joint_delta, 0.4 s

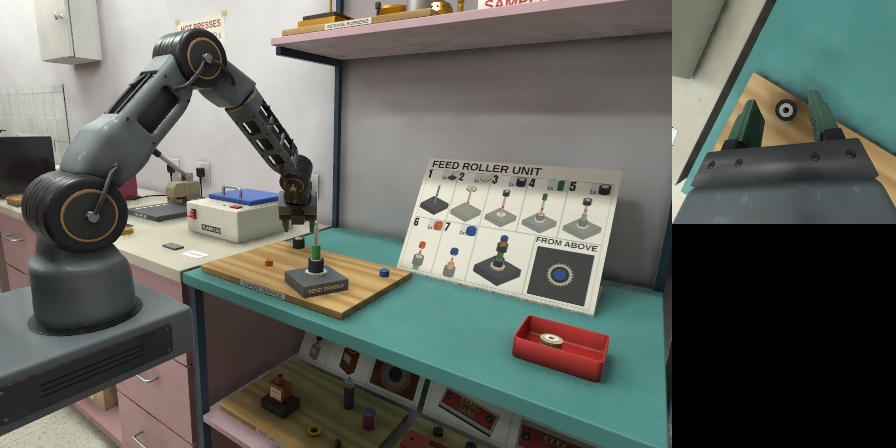R joints 2 35 102 65 28 82, 617 63 944, 48 41 -78, 65 -76 1, 56. Torso joints 508. Base. Camera -189 -694 1208, 77 60 -23, 62 -78 2

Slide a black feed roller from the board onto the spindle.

R501514492509506479487 B500500500
